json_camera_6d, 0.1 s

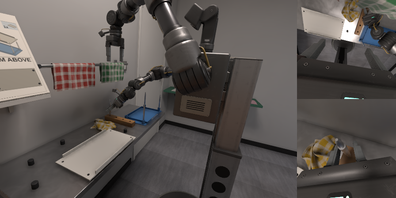R -306 82 1104, -78 62 9, -11 -29 95, 35. L -190 -228 839, -7 96 28, 39 -23 89, 110. Base. Camera 487, 7 -96 -28
{"right": {"position": [-0.306, 0.082, 1.104], "rotation": [-0.613, -0.734, -0.292, -0.111, -0.286, 0.952], "gripper": 0.035}, "left": {"position": [-0.190, -0.228, 0.839], "rotation": [-0.916, -0.170, 0.362, 0.394, -0.228, 0.890], "gripper": 0.110}, "base": [0.000, 0.000, 0.000]}

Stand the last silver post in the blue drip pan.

{"right": {"position": [-0.306, 0.082, 1.104], "rotation": [-0.612, -0.735, -0.293, -0.112, -0.286, 0.952], "gripper": 0.000}, "left": {"position": [-0.190, -0.228, 0.839], "rotation": [-0.916, -0.170, 0.362, 0.394, -0.228, 0.890], "gripper": 0.110}, "base": [0.000, 0.000, 0.000]}
